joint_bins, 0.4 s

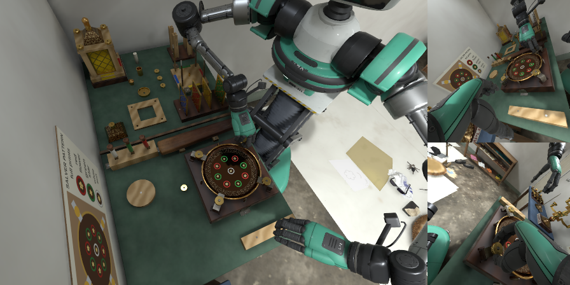R joints 74 49 -89 130 61 -51 14, 334 -2 100, -1 0 -100, 33 94 -1, 20, tips 9 30 123, 25 64 125, 6 66 125, -10 41 57, -22 41 52. L joints 69 68 -58 80 123 -77 -70, 514 322 208, 5 -17 -98, -24 95 -18, 92, tips 15 7 124, 21 -100 126, 4 -101 125, -12 -101 122, -27 -100 105. Torso joints 263. Base. Camera 755 188 805, -40 -31 -86, -71 70 8

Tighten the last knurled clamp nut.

118 127 132 139 89 112 183 12 129 128 128 128 128 128 128 128 128 128 129 127 128 129 127 128 129 128 128 128 128 128 244 128 128 128 128 128 128 128 128 128 128 128 128 128 128 128 128 128 128 128
